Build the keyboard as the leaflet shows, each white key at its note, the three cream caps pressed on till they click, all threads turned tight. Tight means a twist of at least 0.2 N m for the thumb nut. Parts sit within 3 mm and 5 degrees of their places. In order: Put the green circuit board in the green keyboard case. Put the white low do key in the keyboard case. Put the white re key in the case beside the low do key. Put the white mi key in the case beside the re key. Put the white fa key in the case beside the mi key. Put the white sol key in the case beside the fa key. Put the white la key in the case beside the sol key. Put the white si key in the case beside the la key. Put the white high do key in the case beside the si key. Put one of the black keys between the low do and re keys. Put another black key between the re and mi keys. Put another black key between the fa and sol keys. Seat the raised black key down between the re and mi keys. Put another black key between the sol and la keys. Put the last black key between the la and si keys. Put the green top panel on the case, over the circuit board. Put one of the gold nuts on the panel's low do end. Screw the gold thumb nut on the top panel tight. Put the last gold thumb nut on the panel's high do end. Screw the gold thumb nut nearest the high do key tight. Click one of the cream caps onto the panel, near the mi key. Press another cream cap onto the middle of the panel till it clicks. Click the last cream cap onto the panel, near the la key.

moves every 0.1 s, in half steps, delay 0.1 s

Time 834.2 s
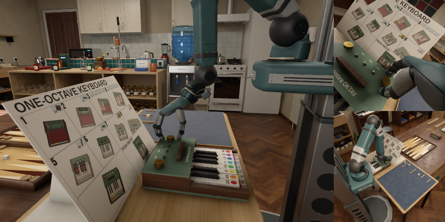C516 R504568407499599485400499501041t515519624i524574625m507578625e538429419

R500500494521470500500m499499501
R500500494521470502500m500499501
R503500495520468505500
R503500495521468507500
R503500495521468507500m500500499
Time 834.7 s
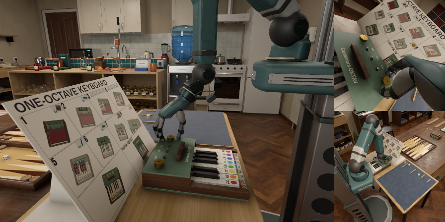C516 R505568406499600504403500474040t515520624i524574625m506576626e539428417

R501502496519472507500m500499499
R501502498514478506500m500498499
R501502498509484504500i500500501
R502502499
Ri500500501
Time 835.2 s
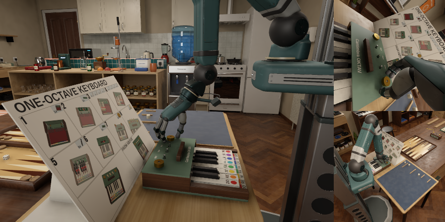C516 R504568406490598517412500453039t515519624i524574625m506574625e539428415

hold
hold
Rt500504500i500494500m500495500
hold
Rt500504500i500494500m500495500
R502504501t500504500i500493499m500495500
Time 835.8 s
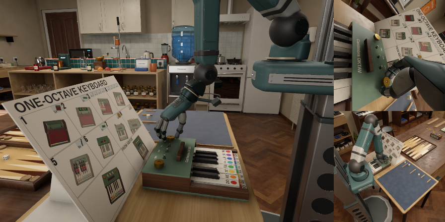C516 R504568406490598518412499452032t515523624i523570626m506570625e539428415

Rt500504500i500493499m500495500
Rt500504500i500494500m500495500
Rt500504500i500496500m500495500
Rt500499500i500495500m500495500
Ri500494500m500499500
Rt500507498i500497499m500497498
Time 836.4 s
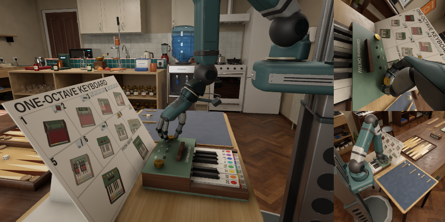C516 R504568405490598517412500452022t515525625i523563626m506562626e539428415

Rt501521494i499492497m500491496
Rt503532488i498486494m499485493
Rt504534486i498484493m499483492
hold
Ri497484494
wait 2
R501502502495508497500
R501502504490518495500
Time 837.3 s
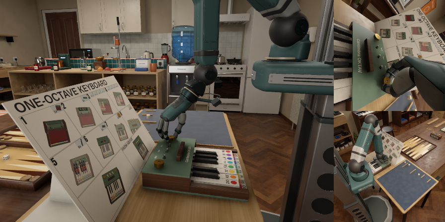C516 R504568406490598517412500452017t514529624i524561625m507561625e539428415

R501502504483526492500
R499502504481530491500
R500502506481532491500t508533487
R500502506479532493500
R500502506480532495500
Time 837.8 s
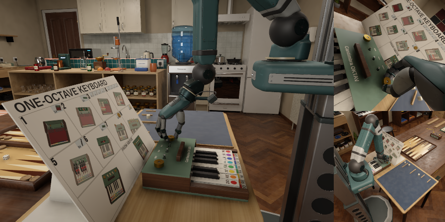C516 R504568406499600504404500473017t513529624i524560625m507562625e539428416

R500502508480532495500
R500502508478532496500
R502502508479532498500m498481491
R503502510481528499500
R503502510483524499500
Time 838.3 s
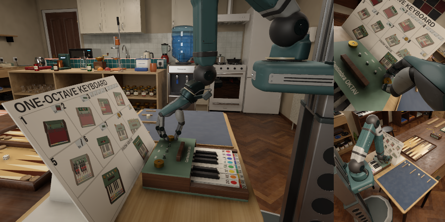C516 R504568405500599486400500499016t513530624i524559625m507564625e538429418

R502502508489516499500t509532487i497487495
R502504508
hold
Rt511532486m498479490
hold
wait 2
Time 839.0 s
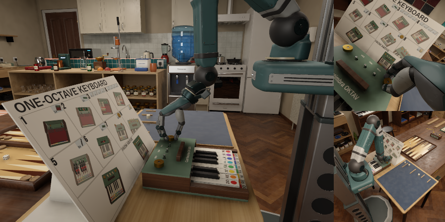C516 R504568405498598480400499507016t513530624i523558625m505564625e537429418

hold
hold
hold
hold
Rt511532486m500480491
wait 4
R501500502500500500500
hold
hold
hold
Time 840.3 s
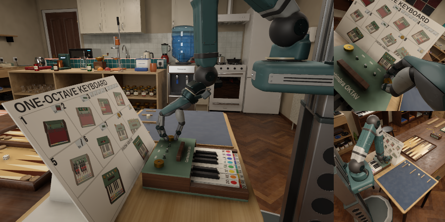C516 R504568405498598481400499505016t515530624i523558625m506564625e537430418

R500500500500500500500
hold
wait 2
Rt507523492i499491497m499485494
Rt502507498i500497499m500495498
Rt500499500i500501500m500501500
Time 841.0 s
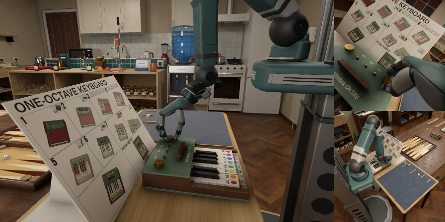C516 R504568405498598481400499505016t514530624i523558625m506564625e537430418

Rt501497500i499504500m500503500
Rt501495500i500507500m500505500
Rt501490500i500515500m500511500
Rt501492500i501512500m501511499
Rt501496500i501507500m501510499
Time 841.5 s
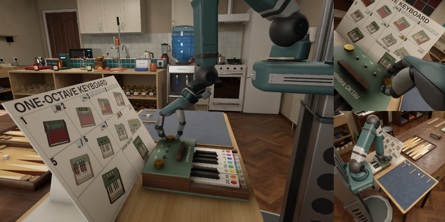C516 R504568405498598481400499505030t514524624i523567625m506570625e537430418

Rm501503500
Rm500497501
hold
hold
Rm500498500
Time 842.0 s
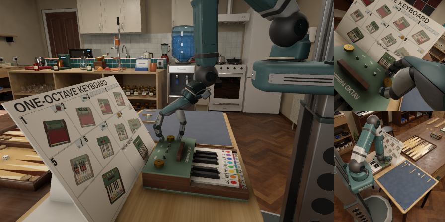C516 R504568405498598481400499505040t515520624i524574625m507576625e537430418

Rm500498500
hold
R501500502
R502502506503498497500
R502502506510490497500
R501502504516480499500
R500502500521472500500
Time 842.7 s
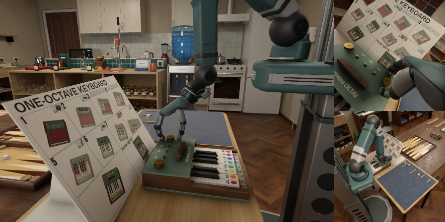C516 R505568406499599484400500502039t515520624i524574625m507573625e538429418

R499502498521470502500
R501500496521470502500m500502500
R501500496520470505500
R501500496521468507500
R501500496521468507500
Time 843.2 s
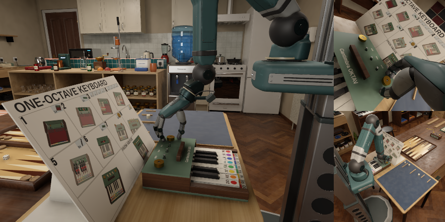C516 R505569406499600502403500476039t515519624i524574625m507574625e539428417

R503500495519470507500
R503502497516476506500t500505500i500498500m500498500
R501502498514482504500t500509499i500496500m500496499
R502502499507490502500t500509499m500495499
Rt500496501i500501501m500501501
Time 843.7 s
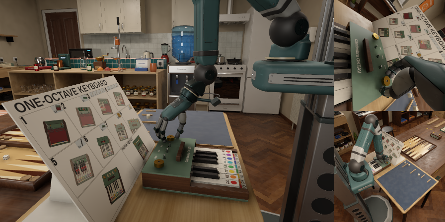C516 R504568406491598517411499454034t515524624i524573625m507572625e539428415

Rm500503501
hold
R500504500t500505500i501496500m500495500
Ri501495500m500495500
R501504502501500498500i501495500m500495500
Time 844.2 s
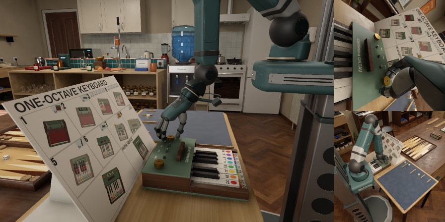C516 R505568406490598517412499452035t515521625i523571625m507572625e539428415

R502504501t500505500i500494500m500495500
Rt500502500i500494500m500495500
Rt500499500i500494500m500495500
Ri500493500m500495500
Ri500493500m500494500
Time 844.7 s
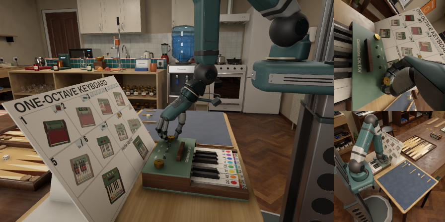C516 R504568406490598518412500452023t515527625i524565626m507564626e539428415

Ri500492499m500500499
Rt500509498i499494498m500496498
Rt502522494i498489496m499490496
Rt503533487i497484493m499484493
Rt504534486i497482493m499483492
Rt505534486i496481493
Rm498483492
hold
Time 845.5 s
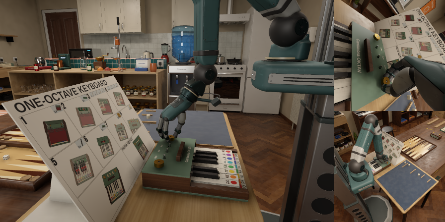C516 R504568406490598518412500452017t514529624i524561626m507560625e539428415

hold
R502504506494510495500
R502504506490518493500
R500504508485526492500
R500504508481530493500
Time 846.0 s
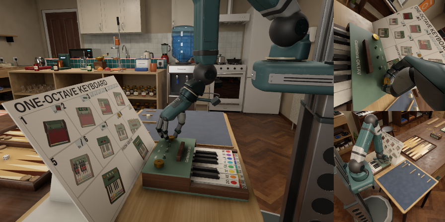C516 R504568405493599514410500457017t512529624i523561626m504560625e539428415

R500504508481532493500
R500504508479532493500
R500504508479532493500t511534486i498482492
R503504510479532493500
R503504510478532496500
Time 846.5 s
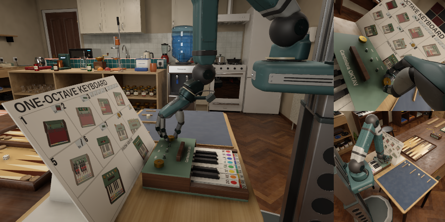C516 R504568406500600498402499481016t508529623i523559626m504561625e539428417

R502504508479532498500
R502502506481528499500t514531487i495480492m502483491
R501504504483524499500
R501504502489516499500
Rt516531487i493480491
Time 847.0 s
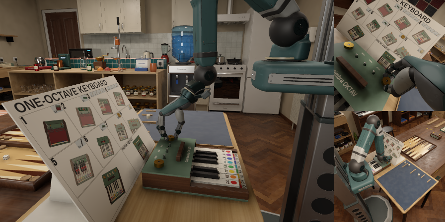C516 R504568407499598482400500505013t508531623i527559626m506560625e538429419

hold
Rt517532487
hold
hold
Rt510533485m499484493
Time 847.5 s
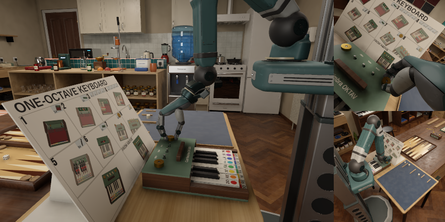C516 R504568406499598481400500507016t515529624i525560626m506560625e537429419

hold
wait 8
R500500500500500500500
hold
hold
hold
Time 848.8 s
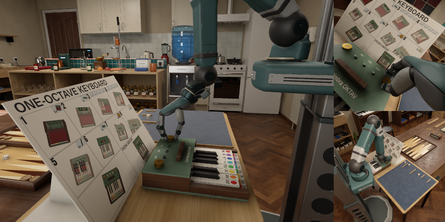C516 R504568406498598481400499506016t516530624i524560626m505560625e537429419

R500500500500500500500
hold
Rt508533486
hold
Rt505524492i497485494m500488495
Rt502507499i499495499m500496499
Rt500499500i500501500m500501500
Rt501497500i499504500m500503500
Rt501496500i500507500m500505500
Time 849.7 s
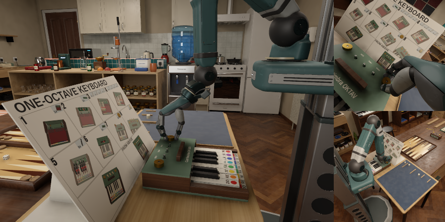C516 R504568406498598482400499505019t515528625i525562626m505562625e537429419

Rt500489500i499514499m501514500
Rt499492500m501515500
Rt499496500i499506499m502513500
Rm501508500
Ri500498500m501504500
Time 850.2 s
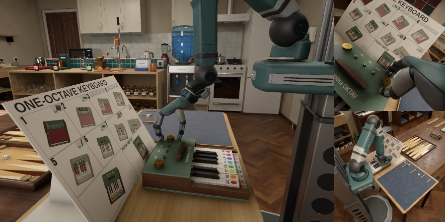C516 R504568406498598481400499506043t515519625i524575625m507578625e537429419

Rt500501500m500501500
Rm500499500
Rm500496500
Rm500495500
Rm500495501
Rt500503500i500497500m499495501
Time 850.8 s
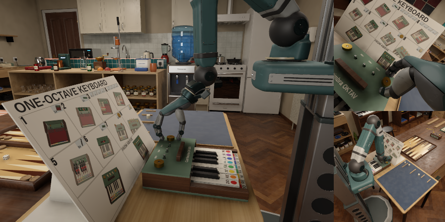C516 R504568406498598481400499506040t515520625i524573625m507576625e537429419

Rm499495500
R502502501501498498500t500504499i500499500m500498499
R502500499508490498500t500513497i500495499m500494498
R501492498512482499500t501519495i499491498m500492498
R501480498513482501500
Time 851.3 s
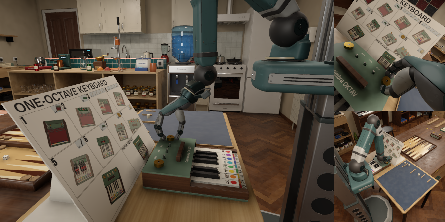C516 R505568406500599485400500501025t515529623i524569625m506569624e538429419

R501468502511486501500t500492502i500504501m500503502
R505464517508494500500t499487503i501506502m500505502
R508468535506500500500t499487503
R498480559508506500500i500502500
R482490576508510500500t500500499
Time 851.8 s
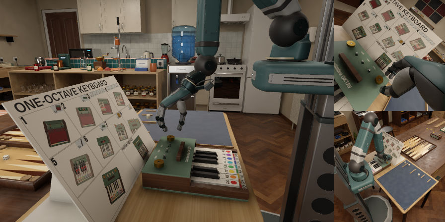C516 R506561411500600493400500494033t515523625i524571626m506570625e544422421

R459498583508514500500t500501500
R438500582506514500500
R425502578506514500500
R419504573504512499500
R413510567504510499500
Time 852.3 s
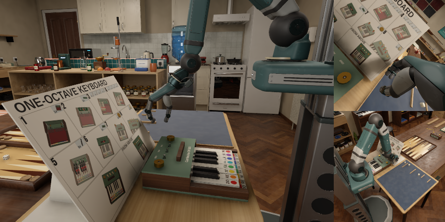C516 R492561431500600498400500506032t515523625i523571625m506571625e543422432

R409516560504508501500
R405524552
R406526544502504501500
R419524530
R437520514
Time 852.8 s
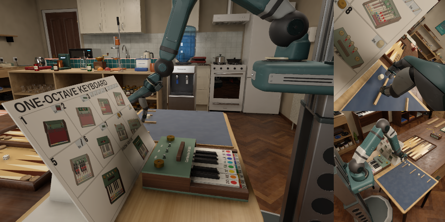C516 R468566444501600501401501511032t515523625i523571625m506571625e535432439

R463518500
R481518491499500502500
R493514492
R499510496
R502504499
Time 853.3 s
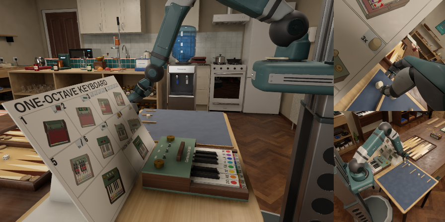C516 R461570444500600500401500512032t515523625i523571625m506571625e530439440

hold
R500500500
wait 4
R502510499
R502522499
R502534499
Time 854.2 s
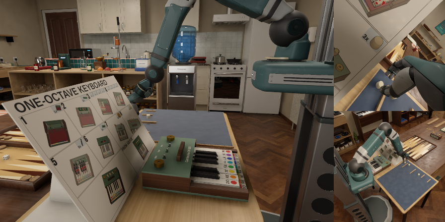C516 R461571444500600500401500511032t515523625i523571625m506571625e530440440

R500538500
R500532500
R500522500
hold
R500502500
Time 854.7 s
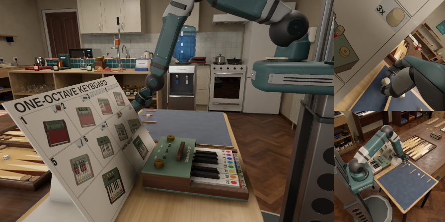C516 R461579444500600500401500511032t515523625i523571625m506571625e526447440

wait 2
Rt500506500i500496500m500495500
hold
Ri500496500m500495500
Rt500505500i500496500m500495500
Rt500504500i500496500m500495500
